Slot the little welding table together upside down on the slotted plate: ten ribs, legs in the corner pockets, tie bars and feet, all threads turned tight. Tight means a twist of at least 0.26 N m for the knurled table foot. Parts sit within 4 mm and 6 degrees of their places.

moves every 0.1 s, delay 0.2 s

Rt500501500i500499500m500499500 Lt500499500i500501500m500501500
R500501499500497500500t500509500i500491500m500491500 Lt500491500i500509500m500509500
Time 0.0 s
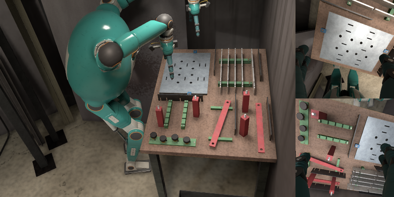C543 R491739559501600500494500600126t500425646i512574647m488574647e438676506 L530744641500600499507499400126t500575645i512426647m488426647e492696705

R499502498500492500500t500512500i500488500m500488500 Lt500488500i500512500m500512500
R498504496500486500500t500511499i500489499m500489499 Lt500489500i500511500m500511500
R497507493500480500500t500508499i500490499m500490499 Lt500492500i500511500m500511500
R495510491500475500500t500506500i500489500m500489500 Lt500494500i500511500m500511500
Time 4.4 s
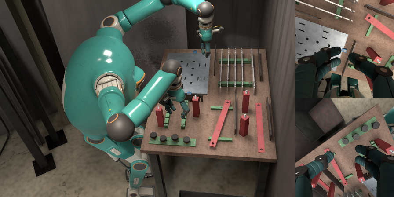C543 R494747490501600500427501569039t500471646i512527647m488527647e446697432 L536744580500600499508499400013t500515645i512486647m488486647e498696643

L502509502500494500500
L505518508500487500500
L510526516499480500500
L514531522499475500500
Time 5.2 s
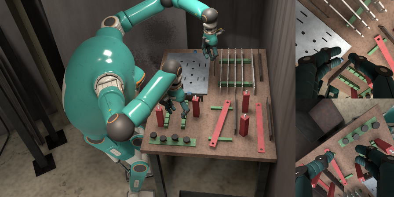C543 R494747490501600500427501569039t500471646i512527647m488527647e446697432 L544760590500600498550498414013t500515645i512486647m488486647e498703650

L521534533499470499500
L520534532500471499500
L518533528500472499500
L515531523500474499500
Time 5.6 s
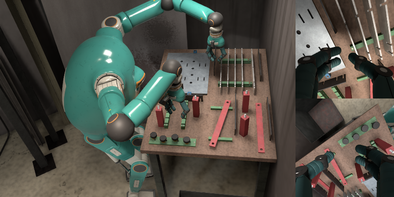C543 R494747490501600500427501569039t500471646i512527647m488527647e446697432 L554775604502600498584497445013t500515645i512486647m488486647e497711655

L510525515500480499500
L505518508500486499500
L502510503501493499500
hold
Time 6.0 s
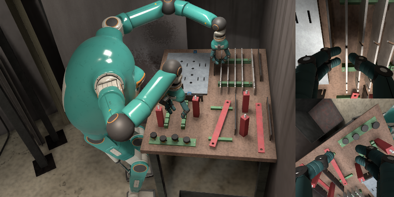C543 R494747490501600500427501569039t500471646i512527647m488527647e446697432 L560787613504600498597496477013t500515645i512486647m488486647e497718657

L500500499500500500500
hold
L500500500
L501503500
L502506500499500499500
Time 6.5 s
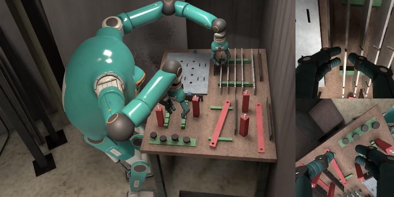C543 R494747490501600500427501569039t500471646i512527647m488527647e446697432 L560789613504600499598496481013t500515645i512486647m488486647e498719657

L503507501
L503507501
L501510500
L500512500
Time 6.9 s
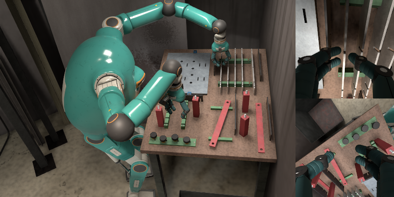C543 R494747490501600500427501569039t500471646i512527647m488527647e446697432 L561791614505600498598495481013t500515645i512486647m488486647e498720657

L500511500
L500509500
L500505500
hold
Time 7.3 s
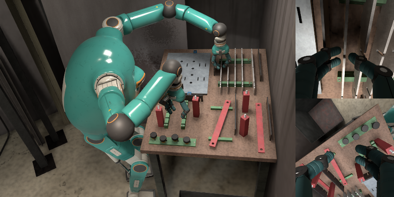C543 R494747490501600500427501569039t500471646i512527647m488527647e446697432 L561796613505600498598495481013t500515645i512486647m488486647e498723656

hold
Lt500496500i500505500m500505500
hold
Lt500496500i500505500m500505500
Lt500496500i500505500m500505500
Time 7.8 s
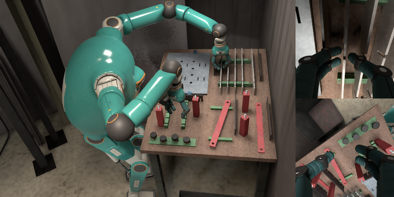C543 R494747490501600500427501569039t500471646i512527647m488527647e446697432 L561797613505600498598495481009t500514645i512488647m488488647e498724656

Lt500496500i500505500m500505500
Lt500499500i500501500m500501500
Lt500488494i500510495m500510495
Lt500477486i500519490m500519490
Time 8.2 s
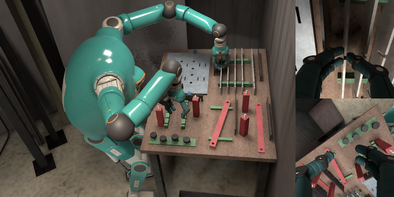C543 R494747490501600500427501569039t500471646i512527647m488527647e446697432 L561797613505600498598495481002t500510646i512491647m488491647e498724656

Lt500469479i500525485m500525485
hold
L500497500i500525486m500525486
L500493500t500471481
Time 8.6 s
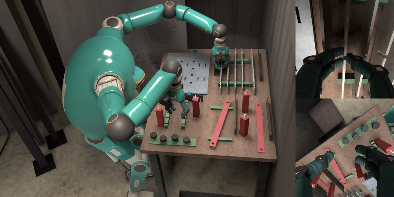C543 R494747490501600500427501569039t500471646i512527647m488527647e446697432 L561797613505600498598495481000t500508644i512493646m488493646e498724656

L501487500e499489501
L501479500
L501480500
L500488499
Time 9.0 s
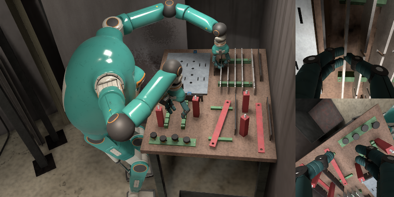C543 R494747490501600500427501569039t500471646i512527647m488527647e447697432 L561794614505600498598495481000t500508644i512493646m488493646e498722656

hold
L500498500
hold
L499493500
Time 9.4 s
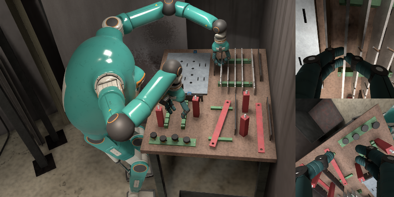C543 R494747490501600500427501569039t500471646i512527647m488527647e446697432 L561790613505600498598495481000t500508644i512493646m488493646e498719656

L496484500
L488477502
L475472505500500501500
L462475507500500502500
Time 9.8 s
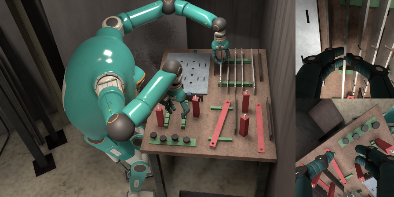C543 R494747490501600500427501569039t500471646i512527647m488527647e446697432 L561788614505600498598495481000t500508644i512493646m488493646e497718657

L454482509
L450489510500500502500
L449492510500500502500
L448496509500500502500
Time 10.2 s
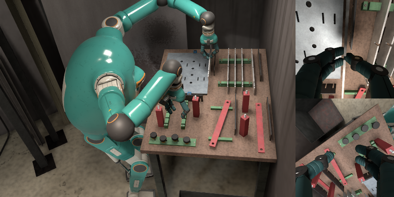C543 R494747490501600500427501569039t500471646i512527647m488527647e446697432 L543778618503600498598496481000t500508644i512493646m488493646e490711669

L448499509500500502500e473492525
L448502510500500502500e473493522
L449504510500500502500e473495520
L449507509500500502500e473497519
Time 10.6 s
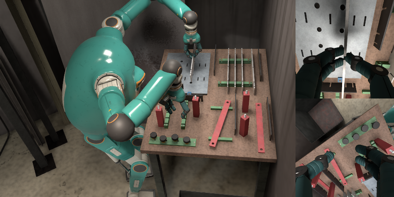C543 R494747490501600500427501569039t500471646i512527647m488527647e446697432 L521778623501600499598498481000t500508644i512493646m488493646e479707682

L449510509500500502500e473498517
L453513509500500502500
L460515508500500502500
L469519506
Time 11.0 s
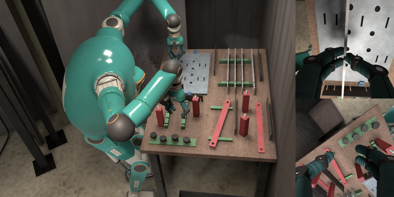C543 R494747490501600500427501569039t500471646i512527647m488527647e447697432 L499782627499600499598501481000t500508644i512493646m488493646e466706691

L482517503500501502500
L492511501
L498504500
hold
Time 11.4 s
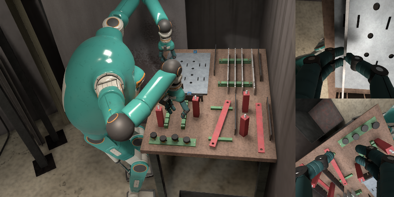C543 R494747490501600500427501569039t500471646i512527647m488527647e446697432 L487791630497600499598503481000t500508644i512493646m488493646e460708695

hold
hold
L499499499
L499501500501500500500
L498503500501500501500
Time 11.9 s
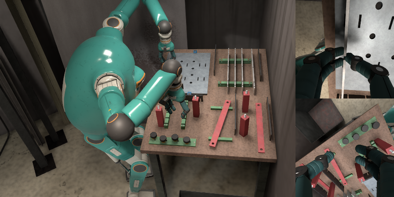C543 R494747490501600500427501569039t500471646i512527647m488527647e446697432 L487791630496600499598503480000t500508644i512493646m488493646e461709695

L498503500501500502500
L498503500
L499503500
L499503500
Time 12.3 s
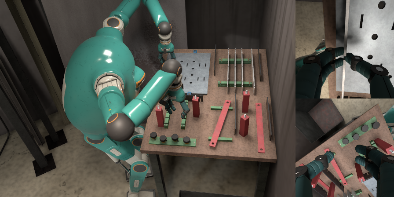C543 R494747490501600500427501569039t500471646i512527647m488527647e446697432 L486793630495600500598505480000t500508644i512493646m488493646e462710695

L500503500
L500504500
L500503500
hold
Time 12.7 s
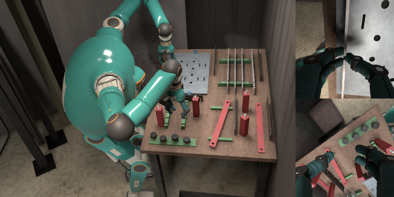C543 R494747490501600500427501569039t500471646i512527647m488527647e446697432 L486796630495600501598505480000t500508644i512493646m488493646e462712695

hold
L499502500t500485493i500514494m500513494
Lt500500501i500501500m500501500
Lt500502500i500499500m500499500
L500501500t500502500i500497500m500497500
L500500500t500503499i500497499m500497499
